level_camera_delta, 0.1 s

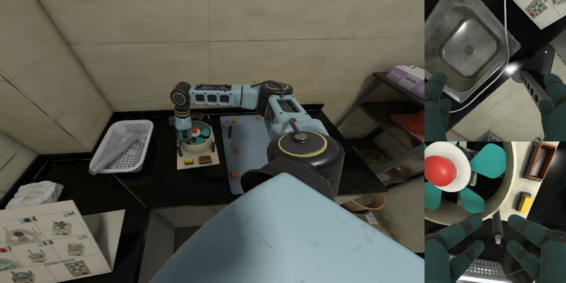R -134 511 429, -13 99 -9, 37 -4 -93, 29, tips 18 -23 130, 19 23 131, -19 22 131, -19 -22 131. L -395 269 -247, 0 100 0, 67 0 74, 112, tips 19 66 131, 19 -66 131, -19 -66 131, -19 66 131. Base. Head -48 51. Camera 638, 0 78 62, 100 0 0

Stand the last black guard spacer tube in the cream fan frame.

R570478537499516505499t500500500i500500500m500499500r500500500 L501500500500500500500 B500500500
